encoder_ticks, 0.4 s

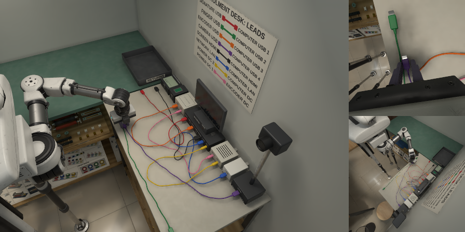R joints -91 101 89 127 -92 -91 -130, 576 209 17, -2 17 -98, 100 6 -1, 22. Torso joints 540. Base. Camera 444 -601 976, 30 59 -75, 89 -45 1
1014,3192,3061,3498,1006,1012,571,22,540,0,0,2048

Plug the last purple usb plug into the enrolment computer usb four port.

1014,3190,3063,3497,1008,1013,571,0,540,0,0,2048
